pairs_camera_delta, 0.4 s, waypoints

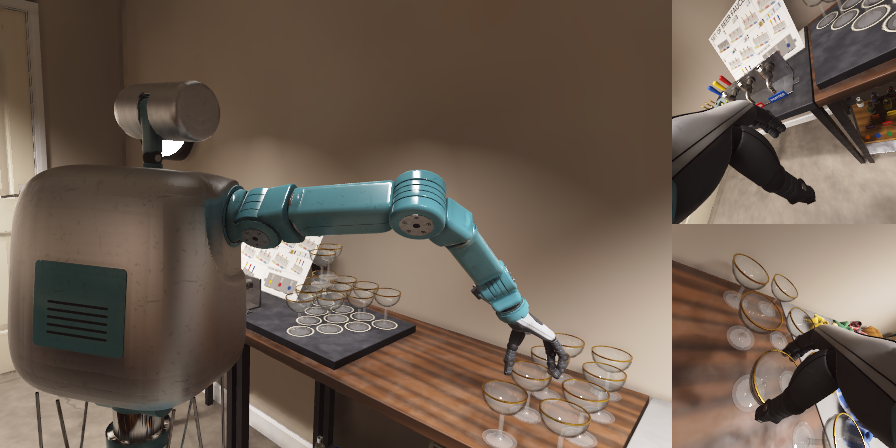R 415 310 992, -5 99 16, 100 4 5, 82, tips 15 1 125, 21 97 126, 4 99 125. L -437 236 1303, -4 99 16, -22 15 -96, 88, tips 15 5 124, 21 -98 125, 4 -98 125. Base. Camera 555, 4 -99 -16

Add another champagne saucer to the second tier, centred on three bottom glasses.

R: position x=+0 y=+2 z=+1 rotation rx=+0.0 ry=+0.0 rz=-0.1 grip=-31 thumb thumb_x=+1 thumb_y=+22 thumb_z=+0 index index_x=-1 index_y=-15 index_z=+2 middle middle_x=+0 middle_y=-8 middle_z=+0 | L: position x=+0 y=+0 z=+0 thumb thumb_x=+0 thumb_y=+0 thumb_z=+0 index index_x=+0 index_y=+0 index_z=+0 middle middle_x=+0 middle_y=+0 middle_z=+0 | base forward=+0 left=+0 turn_left=+0.0
